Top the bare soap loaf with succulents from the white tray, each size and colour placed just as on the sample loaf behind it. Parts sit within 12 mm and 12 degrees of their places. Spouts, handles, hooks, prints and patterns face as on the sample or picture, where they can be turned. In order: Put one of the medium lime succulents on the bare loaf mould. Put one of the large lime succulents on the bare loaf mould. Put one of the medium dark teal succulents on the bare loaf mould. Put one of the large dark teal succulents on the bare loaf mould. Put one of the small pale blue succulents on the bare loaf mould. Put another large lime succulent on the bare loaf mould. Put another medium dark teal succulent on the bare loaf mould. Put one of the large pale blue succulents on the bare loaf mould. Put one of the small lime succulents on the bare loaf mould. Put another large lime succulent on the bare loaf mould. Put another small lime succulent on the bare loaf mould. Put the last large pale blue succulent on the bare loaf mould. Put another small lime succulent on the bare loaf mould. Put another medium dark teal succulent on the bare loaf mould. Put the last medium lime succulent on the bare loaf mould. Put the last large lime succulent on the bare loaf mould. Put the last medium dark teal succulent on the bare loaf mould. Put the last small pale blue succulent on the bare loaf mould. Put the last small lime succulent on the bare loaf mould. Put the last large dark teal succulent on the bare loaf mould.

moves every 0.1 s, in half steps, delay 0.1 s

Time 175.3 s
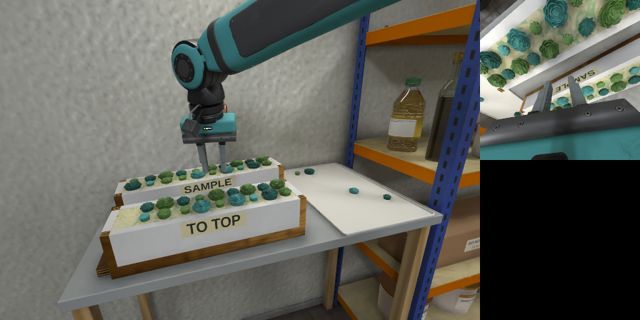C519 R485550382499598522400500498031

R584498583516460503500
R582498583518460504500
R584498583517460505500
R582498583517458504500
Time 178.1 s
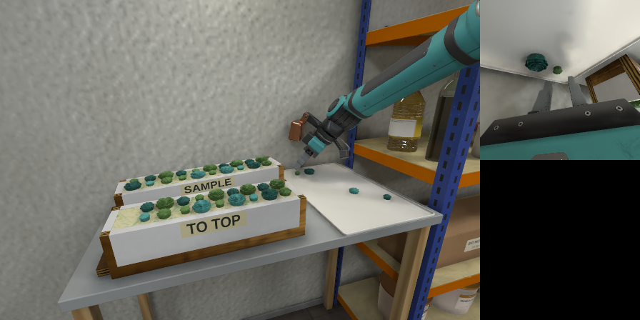C519 R546575445446580527454500411031

hold
R499496498
hold
hold
R502508499
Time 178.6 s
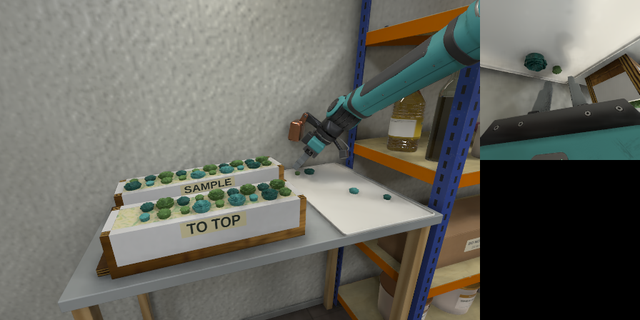C519 R545575445446580527454500411031

R502518499
R502524499
R502520499502500499497
R501514497502500499496
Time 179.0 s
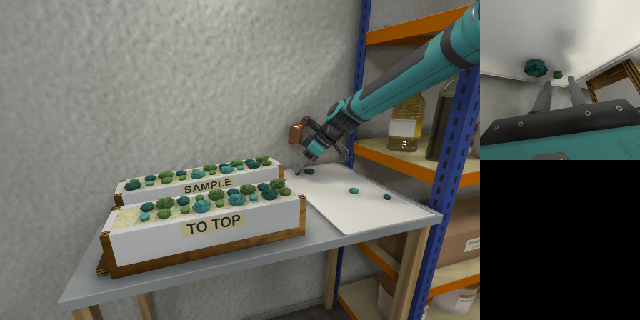C519 R546579445446580527454499411031

R501510497500500500497
hold
R500500500500500500497
hold
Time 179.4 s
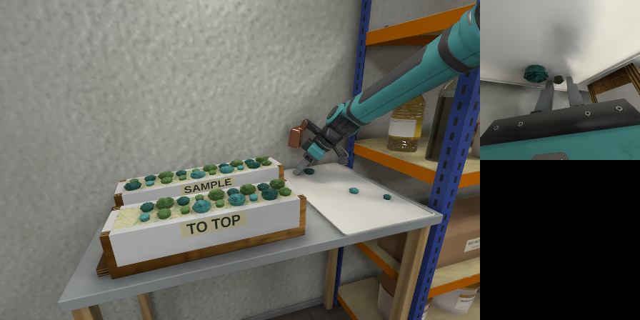C519 R546581445446580527454500411023

R499498498500500500497
R501498497
R501498497500500500497
hold
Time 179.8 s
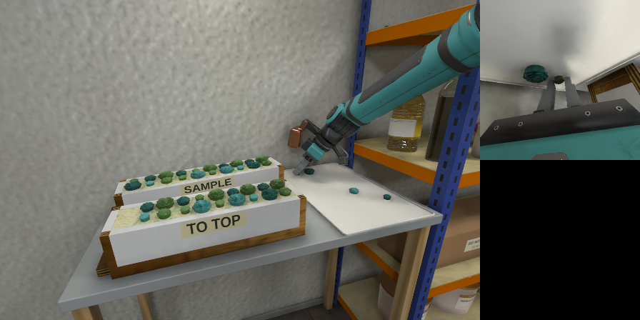C519 R545581445446580527454500411018

hold
R502484499
R501470497
R497444495
R489428488500498500500
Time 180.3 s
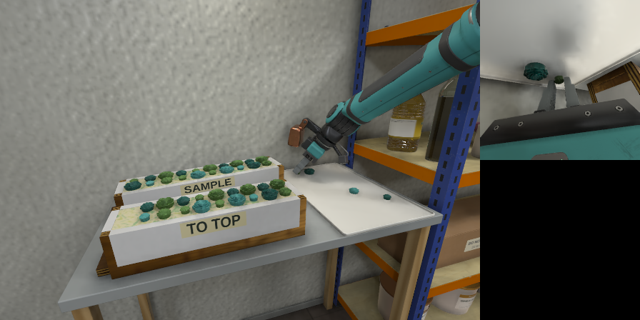C519 R546579445447580527454500411018

R471418474
R451420457500496500500
R433420442500496500500
R422420434500494500500
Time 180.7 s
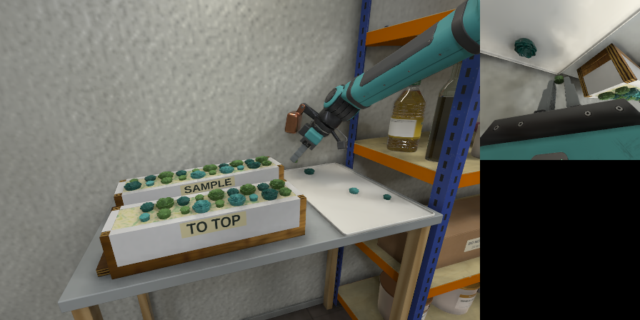C519 R541566441446580527455500411018

R419428430500494500500
R417444429500494500500
R411464423501492502500
R405480418501492502500
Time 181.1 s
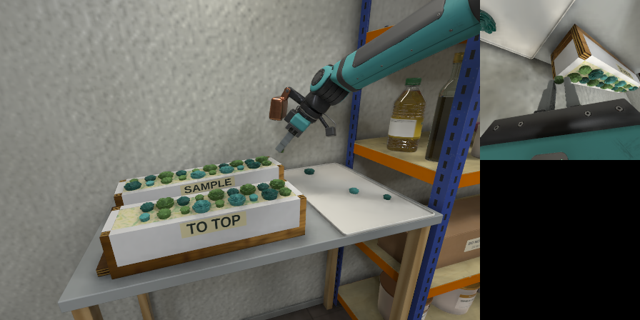C519 R526553429446580525458500409018

R400492413501492502500
R400494412498492501500
R399496412498492501500
R399496414498492501500
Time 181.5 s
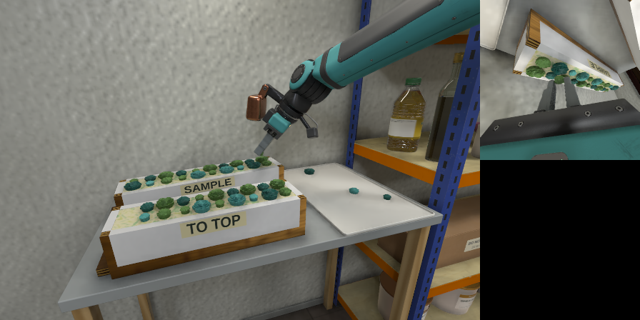C519 R508551413444580523463500407018

R400496412501492502500
R401494411501492502500
R400494411501492502500
R400494412500492500500
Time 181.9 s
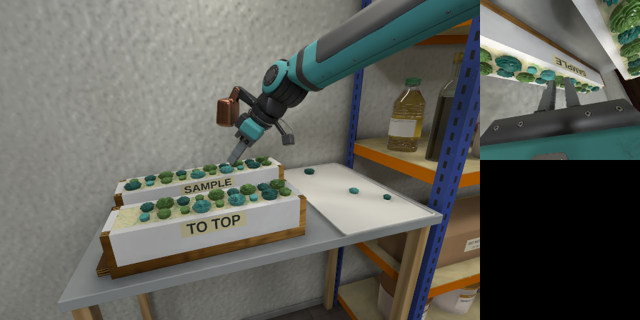C519 R490551398443580520467500406018

R399494413498492501500
R399494413498494501500
R400494412499494502500
R398496411501492502500
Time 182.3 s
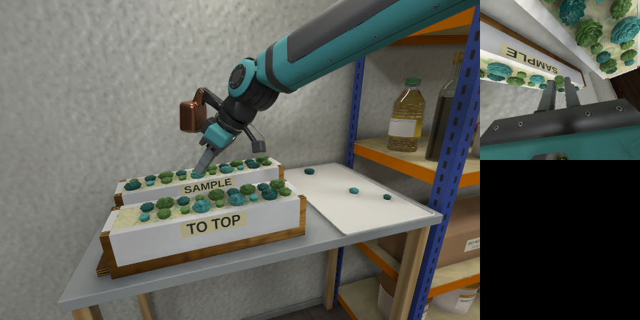C519 R471550382443580517471500404018

R400496412501492502500
R402498415500492500500
R409504420500492500500
R420510429
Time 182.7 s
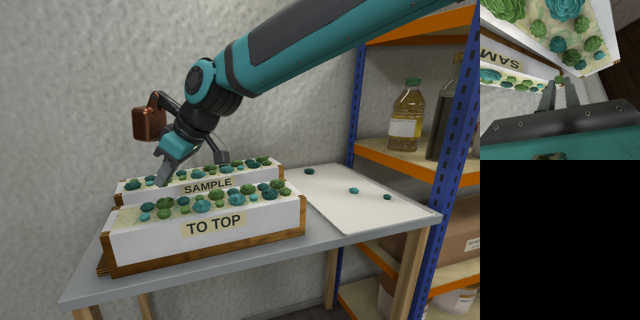C519 R452551366442580515476500403018

R440510446499496502500
R463506463
R484502483
R494498493500498500500
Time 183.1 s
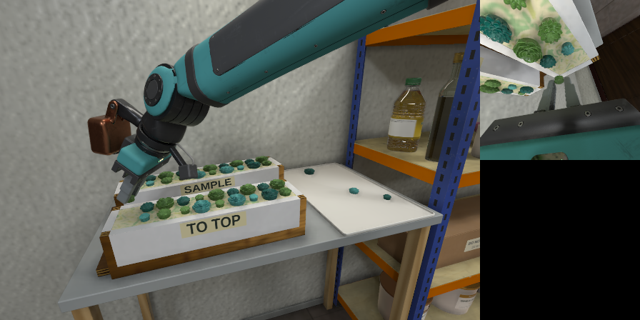C519 R440553356441580513478500402018

hold
hold
hold
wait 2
R504496499
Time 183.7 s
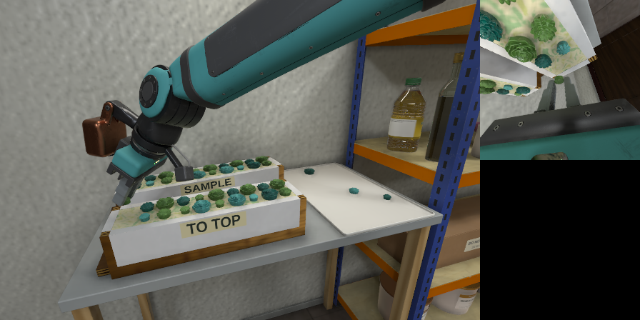C519 R439553355441580512479500402018

R506496499
hold
hold
hold
R502508498
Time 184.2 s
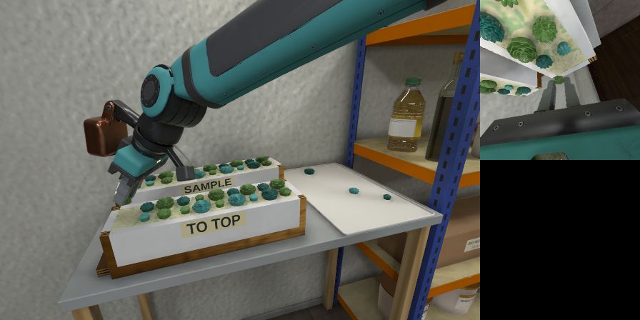C519 R439553355441580512479500402018

R502518498
R502524498
R502522500
R502516500
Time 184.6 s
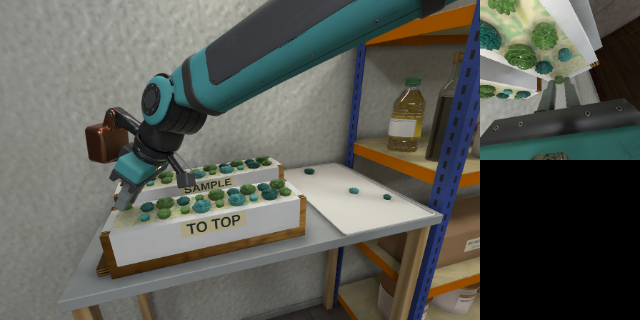C519 R439557355441580512479500402018

R502510500500500502508
hold
hold
hold
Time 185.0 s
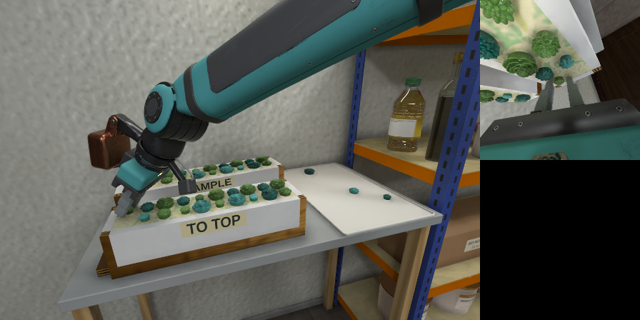C519 R439559355441580512479500402026

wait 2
R502484498
R502470500
R507452503
R514442509500500498523
R531450522
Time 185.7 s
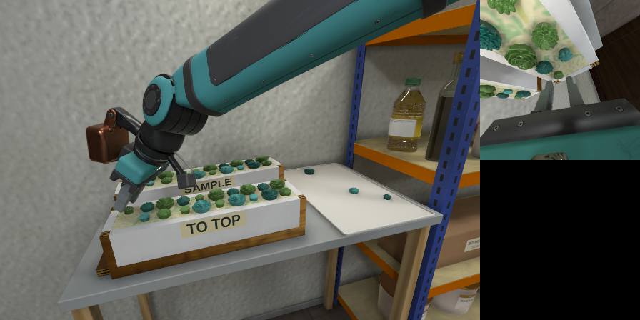C519 R439555355441580512479500402026

R551468536
R575486554500498498500
R592496568
R604498578500498498500
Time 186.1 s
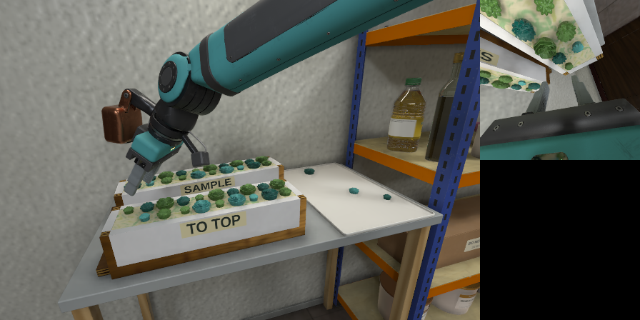C519 R447549362442580512480500402049

R609502582499498496500
R608502582
R610502580501498496500
R609502581501498496500
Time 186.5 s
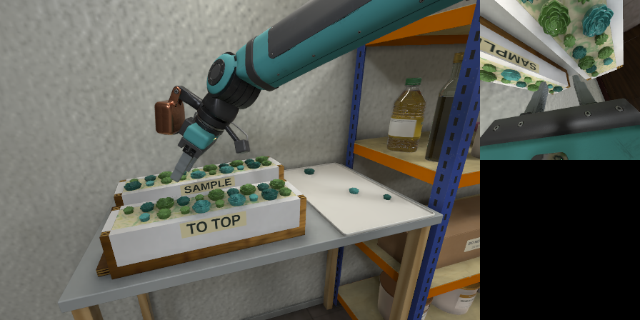C519 R466549376443581511481499402049

R609500581499498496500
R609502584499498496500
R609502584499498496500
R608502582499498496500
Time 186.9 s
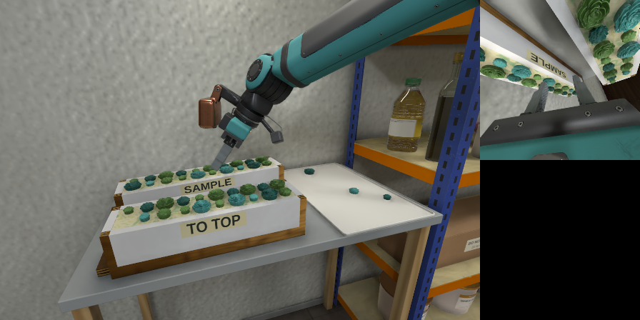C519 R486550391444583509483500402049

R607500581499498496500
R609502581501498496500
R609502581501498496500
R608502582501498496500
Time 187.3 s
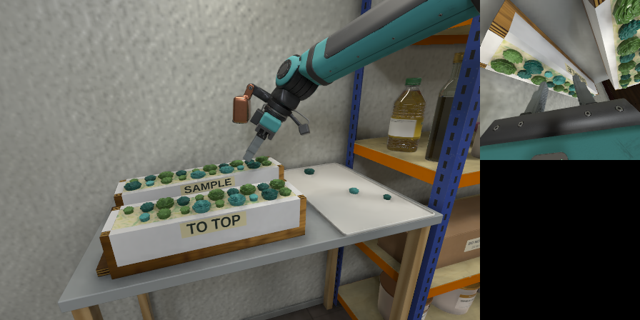C519 R505551407446584508484499401049

R608502582499498496500
R605508579499498496500
R600520574
R593538571500498498500
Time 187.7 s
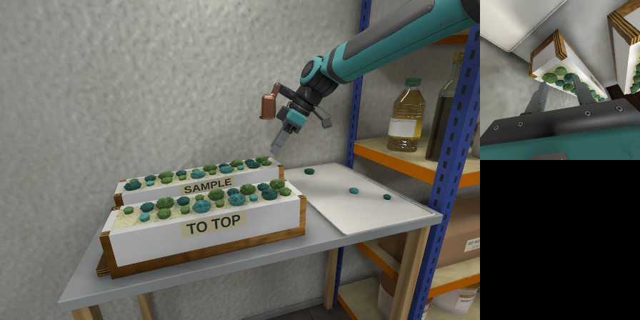C519 R525552422448585507486500401049

R591558568499498496500
R588572566
R587576565501498496500
R581570560
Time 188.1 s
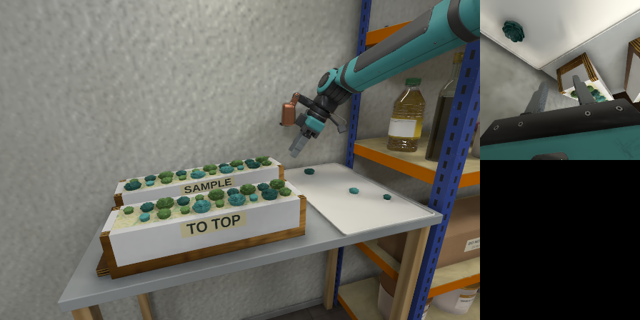C519 R541561435449586506487499401049

R573562553
R553544540500500498500
R535530526
R518512512
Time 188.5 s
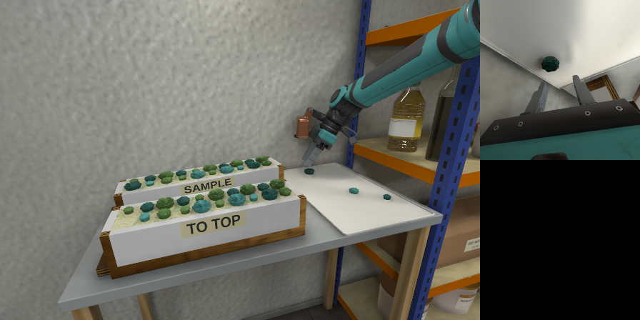C519 R555573445450586506488500401049

hold
hold
R500498498
hold
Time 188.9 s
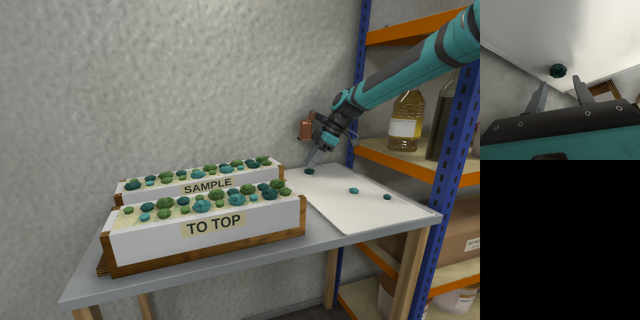C519 R557575446450587506488500401049

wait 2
R498498498
hold
R498498498
hold
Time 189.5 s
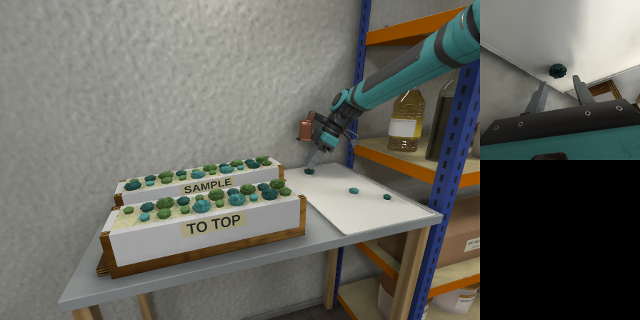C519 R556575446450587506488500401049

hold
R500508498
R502516498
R502524500
R502522500500500500497
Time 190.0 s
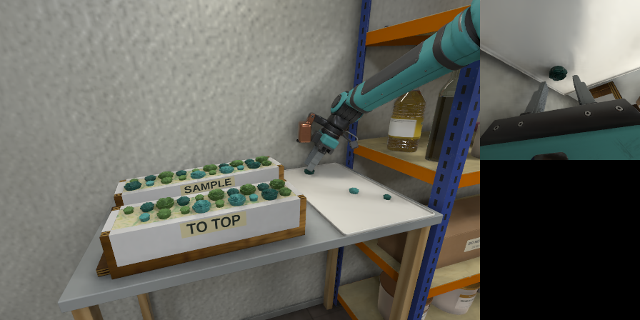C519 R556578446450587506488500401049

R500516498500500500496
R500510498
R500504498502500500497
hold
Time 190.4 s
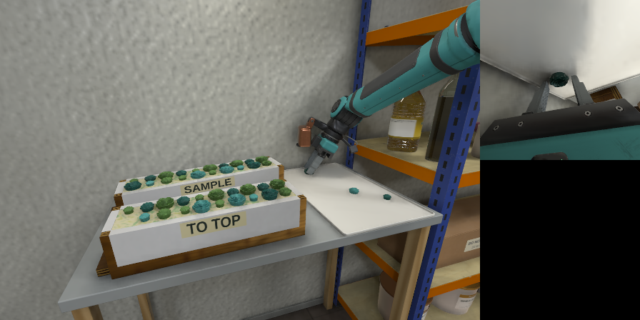C519 R556581446450587506488500401042

R500498498500500500497
hold
R502496498500500500497
hold
